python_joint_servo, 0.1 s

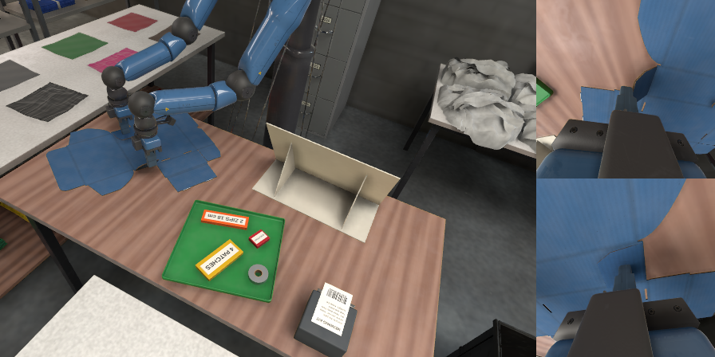R joints -17 34 46 0 -80 13, 594 -59 20, 0 0 -100, 7 -100 0, 0. L joints -1 23 73 -1 -96 5, 575 209 71, 0 2 -100, 7 -100 -2, 0. Torso joints 730. Base. Camera 760 1061 863, -45 -55 -70, -84 52 12
right.servo_j([-0.295, 0.593, 0.803, -0.002, -1.395, 0.229])
right.gripper.move(0.000)
left.servo_j([-0.021, 0.406, 1.272, -0.017, -1.678, 0.089])
left.gripper.move(0.000)
torso.move(0.730)
base.move(0.000, 0.000, 0.000)

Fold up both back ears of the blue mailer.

right.servo_j([-0.295, 0.602, 0.766, 0.004, -1.369, 0.229])
left.servo_j([-0.078, 0.419, 1.253, -0.002, -1.673, 0.141])
torso.move(0.729)
